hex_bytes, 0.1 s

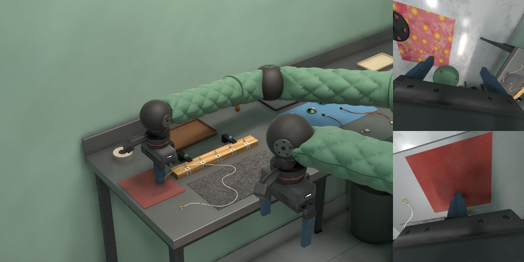R -131 1090 1514, 0 100 0, -58 0 81, 0. L 158 857 1025, 0 100 0, -58 0 82, 110. Camera 1105, -1 52 85, 100 2 0

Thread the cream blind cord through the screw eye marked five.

8048017FD800800800B0D800800800800800800000
